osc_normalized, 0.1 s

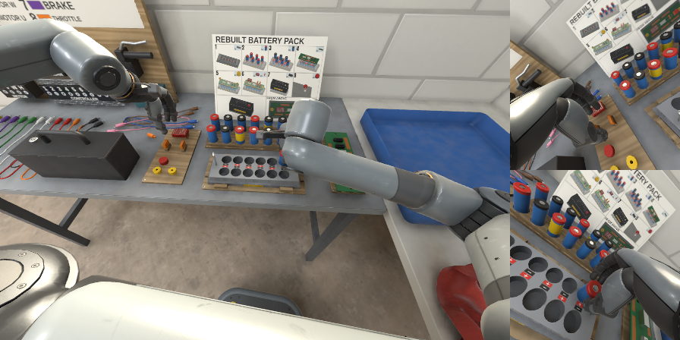R 530 -15 80, 0 -1 -100, 100 9 0, 36, tips 16 20 124, 26 73 125, 6 74 125, -13 40 63. L 514 325 163, 0 0 -100, -100 -9 0, 38, tips 17 -19 124, 26 -73 125, 6 -74 124, -13 -41 67. Base. Head 9 52. Camera 125 12 495, 61 10 -78, 16 -99 0

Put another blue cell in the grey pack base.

[0.000, 0.000, 0.063, 0.000, 0.000, 0.000, 0.23, 0.000, 0.000, 0.000, 0.000, 0.000, 0.000, 0.000, 0.000, 0.000, 0.000, 0.000, 0.000, 0.000, 0.000, 0.000, 0.000, 0.000, 0.000, 0.21, 0.000, 0.000, 0.000, 0.000, 0.000, 0.000, 0.000, 0.000, 0.000, 0.000, 0.000, 0.000, 0.000, 0.000, 0.000, 0.000, 0.000]
